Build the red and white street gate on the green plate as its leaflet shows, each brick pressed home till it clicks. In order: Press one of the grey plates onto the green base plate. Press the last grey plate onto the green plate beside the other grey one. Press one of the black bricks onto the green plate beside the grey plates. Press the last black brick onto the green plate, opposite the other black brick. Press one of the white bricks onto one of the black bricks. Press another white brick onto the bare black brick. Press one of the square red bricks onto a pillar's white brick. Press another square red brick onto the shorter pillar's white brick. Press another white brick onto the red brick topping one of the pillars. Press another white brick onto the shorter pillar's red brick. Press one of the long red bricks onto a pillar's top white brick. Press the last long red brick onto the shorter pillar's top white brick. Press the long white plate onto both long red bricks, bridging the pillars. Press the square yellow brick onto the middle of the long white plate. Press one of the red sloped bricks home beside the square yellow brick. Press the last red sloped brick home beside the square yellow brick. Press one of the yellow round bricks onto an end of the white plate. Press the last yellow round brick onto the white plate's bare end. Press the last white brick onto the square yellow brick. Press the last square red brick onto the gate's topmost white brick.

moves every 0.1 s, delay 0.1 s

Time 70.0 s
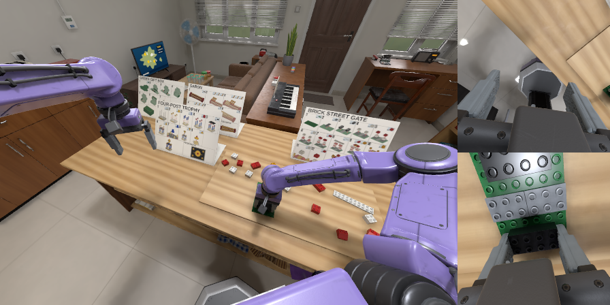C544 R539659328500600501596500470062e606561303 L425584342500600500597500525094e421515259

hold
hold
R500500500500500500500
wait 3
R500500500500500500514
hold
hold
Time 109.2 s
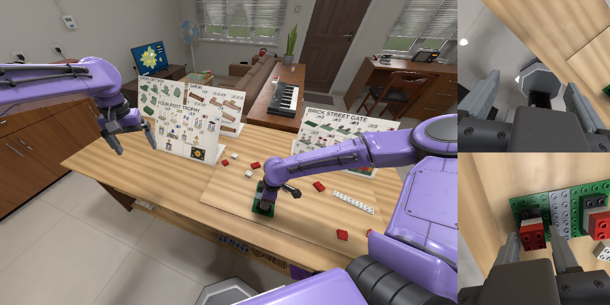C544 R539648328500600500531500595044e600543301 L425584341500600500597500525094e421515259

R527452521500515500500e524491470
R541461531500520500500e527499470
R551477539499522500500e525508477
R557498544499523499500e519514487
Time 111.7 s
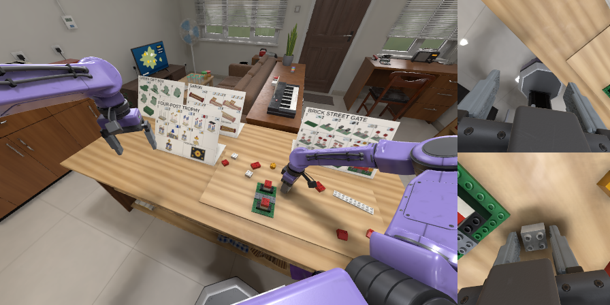C544 R570660353500600500573500569044e608553299 L425584342500600500597500525094e421515259

hold
hold
hold
R500500500500500500460
R500500500500500500460
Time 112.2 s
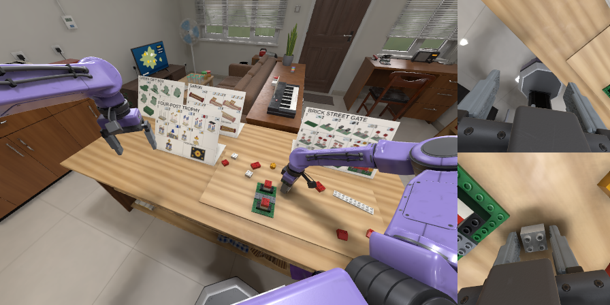C544 R570661353500600500573500569044e608553299 L425584342500600500597500525094e421515259

R500500500500500500463
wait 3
R498486500
R494472499500497500500
R485456499500489500500e505485488
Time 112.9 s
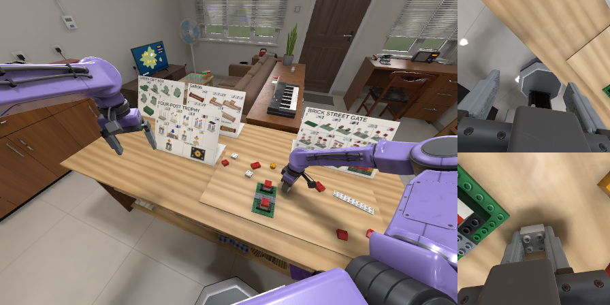C544 R570660353500600500573500569031e608553299 L425584342500600500597500525094e421515259

R475447498500480500500e502482489
R462446497500473500500e494481496
R453450496500469499500e486479503
R449463496499471499500e480482511
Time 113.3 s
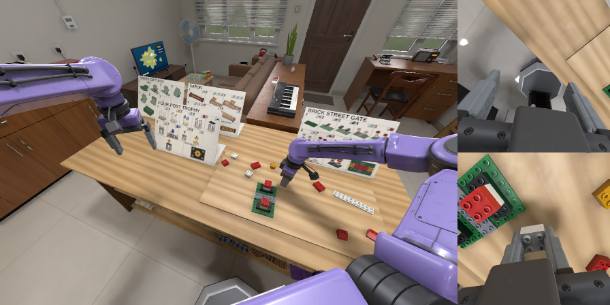C544 R564646353500600500561500579030e609548296 L425584342500600500597500525094e421515259

R452476496499475500500
R462492497499481500500
R473503498500487501500
R485507499
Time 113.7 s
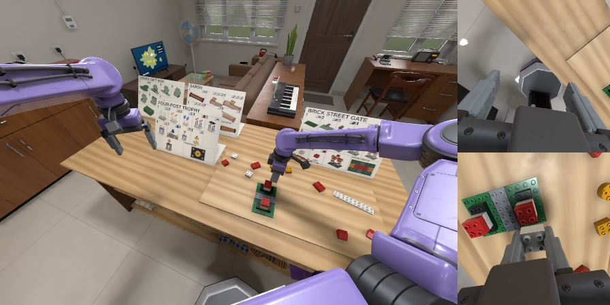C544 R550636351501600500536500593030e603543299 L425584342500600500597500525094e421515259

hold
hold
hold
hold
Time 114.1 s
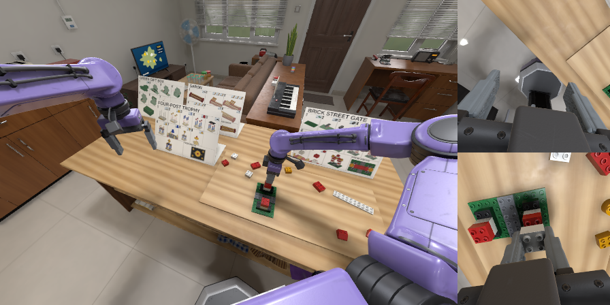C544 R546638351500600500530500595030e600543301 L425584342500600500597500525094e421515259

R500506500
R500512499500499500500
R500516499
R500516499
R500512500
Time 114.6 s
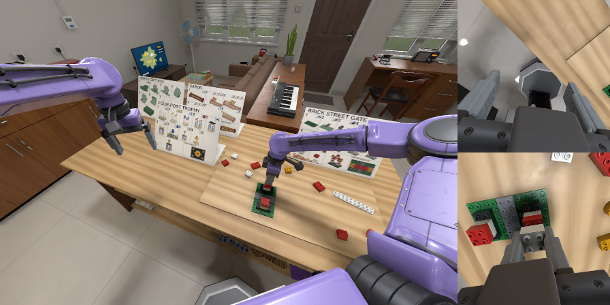C544 R546641351500600500530500595030e600544302 L425584342500600500597500525094e421515259

R500509500
hold
hold
hold
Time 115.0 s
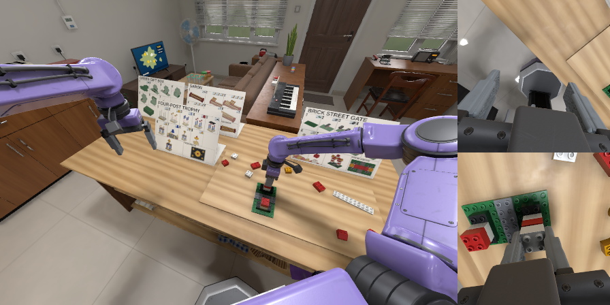C544 R546644351500600500529500596030e599545304 L425584342500600500597500525094e421515259

R499505500
R499509500
R499512500
R500513500
hold
